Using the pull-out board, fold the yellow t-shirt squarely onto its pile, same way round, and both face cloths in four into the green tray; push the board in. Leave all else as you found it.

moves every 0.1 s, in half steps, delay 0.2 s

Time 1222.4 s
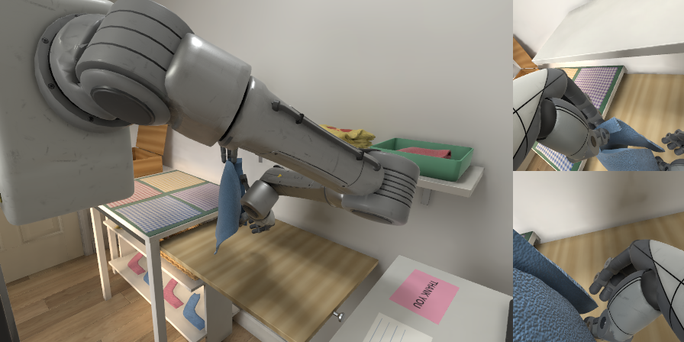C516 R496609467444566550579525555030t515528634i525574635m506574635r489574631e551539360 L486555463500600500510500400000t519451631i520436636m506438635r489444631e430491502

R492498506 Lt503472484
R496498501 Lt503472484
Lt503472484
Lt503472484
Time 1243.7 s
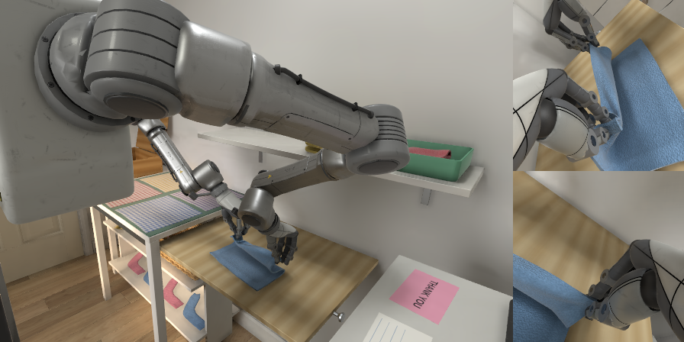C516 R521624441503600503574496567000t517542635i526555636m509555637r489551632e552522375 L488625480513598513419503558000t519450631i529438636m506440636r489446631e397521508

R480518480498502501500t506543477 L480518482496516509500t503472484
R478520480t506543477 L482516483496516509500t503472484
R478520480498502501500t506543477 L481516485496516507500t503472484
R480520480t506543477 L479516484496516507500t503472484
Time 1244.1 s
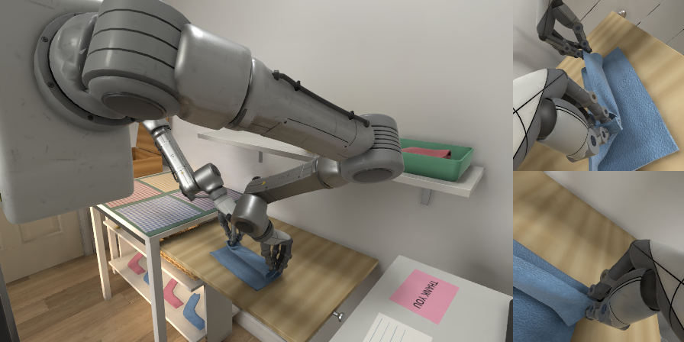C516 R517629437502600501576498565000t517542635i526555636m509556637r489551632e551526375 L483629477508599508426501567000t519450631i529438636m506440636r489446631e402518508

R484514483498502501500t506543477 L483514485496514507500t503472484
R490506491499500502500t506543477 L492506492t503472484
Rt506543477 Lt503472484
Rt506543477 Lt503472484
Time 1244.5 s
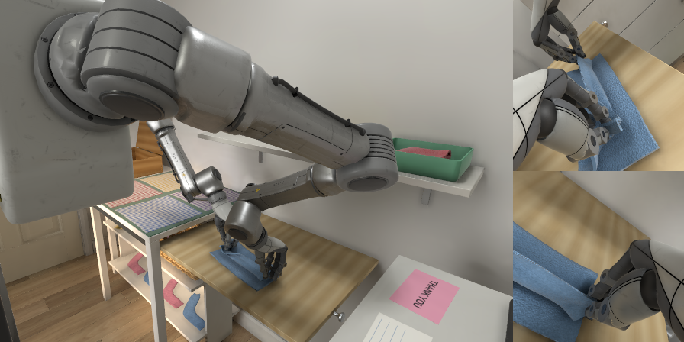C516 R513632434501600500577499564000t517542635i526555636m509556637r489551632e549530375 L480633474504600504433500575000t519450631i529438636m506440636r489446631e407517507

Rt506543477 Lt503472484
Rt506543477 Lt503472484
Rt506543477 Lt503472484
R503498497t506543477 L499498496t503472484
Rt506543477 Lt503472484
Rt506543477 Lt503472484
Rt506543477 Lt503472484
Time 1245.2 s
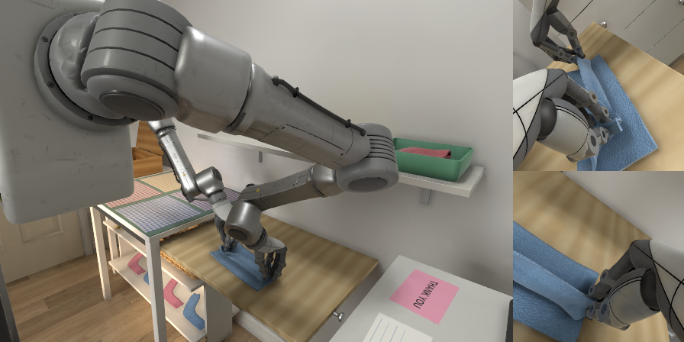C516 R513632434500600500576500565000t517542635i526555636m509556637r489551632e549530374 L480633474504600504433500574000t519450631i529438636m506440636r489446631e408517507

Rt506543477 Lt503472484
Rt506543477 Lt503472484
Rt506543477 Lt503472484
Rt506543477 Lt503472484
Rt506543477 Lt503472484
Rt506543477 Lt503472484
Rt506543477 Lt503472484
Rt506543477 Lt503472484
Rt506543477 Lt503472484
Rt506543477 Lt503472484
Rt506543477 Lt503472484
Rt506543477 Lt503472484
Rt506543477 Lt503472484
Rt506543477 Lt503472484
Rt506543477 Lt503472484
Rt506543477 Lt503472484
Rt506543477 Lt503472484
Rt506543477 Lt503472484
Rt506543477 Lt503472484
Rt506543477 Lt503472484
Rt506543477 Lt503472484
Rt506543477 Lt503472484
Rt506543477 Lt503472484
Rt506543477 Lt503472484
Rt506543477 Lt503472484
Rt506543477 Lt503472484
Rt506543477 Lt503472484
Rt506543477 Lt503472484
Rt506543477 Lt503472484
Rt506543477 Lt503472484
Rt506543477 Lt503472484
Rt506543477 Lt503472484
Rt506543477 Lt503472484
Rt506543477 Lt503472484
Rt506543477 Lt503472484
Rt506543477 Lt503472484
Rt506543477 Lt503472484
Rt506543477 Lt503472484
Rt506543477 Lt503472484
Rt506543477 Lt503472484
Rt506543477 Lt503472484
Rt506543477 Lt503472484
Rt506543477 Lt503472484
Rt506543477 Lt503472484
Rt506543477 Lt503472484
Rt506543477 Lt503472484
Rt506543477 Lt503472484
Rt506543477 Lt503472484
Rt506543477 Lt503472484
Rt506543477 Lt503472484
Rt506543477 Lt503472484
Rt506543477 Lt503472484
Rt506543477 Lt503472484
Rt506543477 Lt503472484
Rt506543477 Lt503472484
Rt506543477 Lt503472484
Rt506543477 Lt503472484
Rt506543477 Lt503472484
Rt506543477 Lt503472484
Rt506543477 Lt503472484
Rt506543477 Lt503472484
Rt506543477 Lt503472484
Rt506543477 Lt503472484
Rt506543477 Lt503472484
Rt506543477 Lt503472484
Rt506543477 Lt503472484
Rt506543477 Lt503472484
Rt506543477 Lt503472484
Rt506543477 Lt503472484
Rt506543477 Lt503472484
Rt506543477 Lt503472484
Rt506543477 Lt503472484
Rt506543477 Lt503472484
Rt506543477 Lt503472484
Rt506543477 Lt503472484
Rt506543477 Lt503472484
Rt506543477 Lt503472484
Rt506543477 Lt503472484
Rt506543477 Lt503472484
Rt506543477 Lt503472484
Rt506543477 Lt503472484
Rt506543477 Lt503472484
Rt506543477 Lt503472484
Rt506543477 Lt503472484
Rt506543477 Lt503472484
Rt506543477 Lt503472484
Rt506543477 Lt503472484
Rt506543477 Lt503472484
Rt506543477 Lt503472484
Rt506543477 Lt503472484
Rt506543477 Lt503472484
Rt506543477 Lt503472484
Rt506543477 Lt503472484
Rt506543477 Lt503472484
Rt506543477 Lt503472484
Rt506543477 Lt503472484
Rt506543477 Lt503472484
Rt506543477 Lt503472484
Rt506543477 Lt503472484
Rt506543477 Lt503472484
Rt506543477 Lt503472484
Rt506543477 Lt503472484
Rt506543477 Lt503472484
Rt506543477 Lt503472484
Rt506543477 Lt503472484
Rt506543477 Lt503472484
Rt506543477 Lt503472484
Rt506543477 Lt503472484
Rt506543477 Lt503472484
Rt506543477 Lt503472484
Rt506543477 Lt503472484
Rt506543477 Lt503472484
Rt506543477 Lt503472484
Rt506543477 Lt503472484
Rt506543477 Lt503472484
Rt506543477 Lt503472484
Rt506543477 Lt503472484
Rt506543477 Lt503472484
Rt506543477 Lt503472484
Rt506543477 Lt503472484
Rt506543477 Lt503472484
Rt506543477 Lt503472484
Rt506543477 Lt503472484
Rt506543477 Lt503472484
Rt506543477 Lt503472484
Rt506543477 Lt503472484
Rt506543477 Lt503472484
Rt506543477 Lt503472484
Rt506543477 Lt503472484
R499500498t506543477 L499500498t503472484
R495500495t506543477 L493500496t503472484
R491502494t506543477 L488502497t503472484
R487504493t506543477 L486502496t503472484
R487504493t506543477 L486502496t503472484
